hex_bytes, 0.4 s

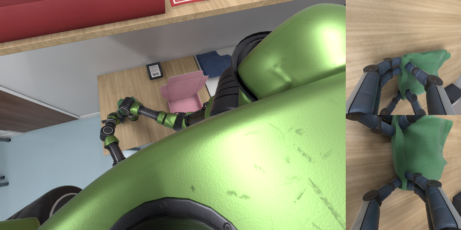R -294 849 295, -22 88 41, -23 -46 86, 7, tips 0 -12 146, 12 11 148, -12 12 147. L -396 850 267, 0 90 43, -15 -42 89, 7, tips 0 12 147, 12 -12 147, -12 -11 147. Base. Camera 1670, 0 95 31, 100 0 0

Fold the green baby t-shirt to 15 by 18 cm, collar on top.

8028158067347EF7E1FFF8007FF8028007CE7F98007AC7FC8068137FF74D810815FFF80080B8008008427FE80083A806800800800
